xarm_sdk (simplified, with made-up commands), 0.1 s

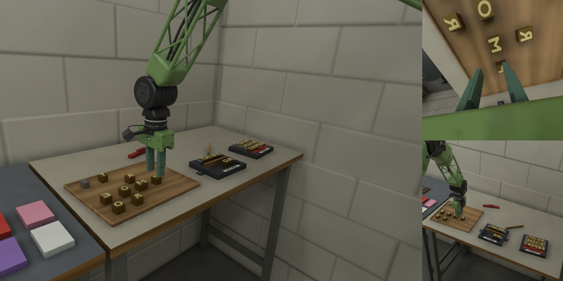R 955 96 52, 0 -1 -100, 100 -1 0, 40. Base. Camera 370 531 395, 62 -72 -30, -74 -67 8
arm.set_servo_cartesian([954.7, 95.6, 52.5, -180.0, 0.4, 89.7])
arm.set_gripper_position(324)
base.move(0.0, 0.0, 0.0)

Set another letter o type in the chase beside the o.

arm.set_servo_cartesian([960.8, 144.8, 49.9, -179.9, 0.3, 89.7])
base.move(0.1, 0.1, 0.0)
